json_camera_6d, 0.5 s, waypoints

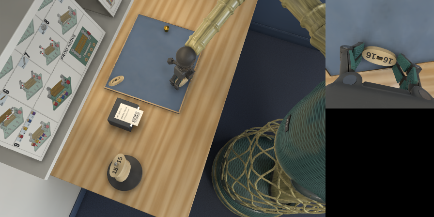R 95 -145 1471, -1 33 95, 73 -64 23, 86. Base. Camera 1369, 0 -32 -95
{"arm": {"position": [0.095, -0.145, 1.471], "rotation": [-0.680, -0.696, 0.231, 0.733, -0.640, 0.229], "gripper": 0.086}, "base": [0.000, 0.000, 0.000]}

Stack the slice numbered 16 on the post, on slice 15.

{"arm": {"position": [0.088, -0.146, 1.419], "rotation": [-0.692, -0.687, 0.222, 0.722, -0.654, 0.229], "gripper": 0.078}, "base": [0.000, 0.000, 0.000]}
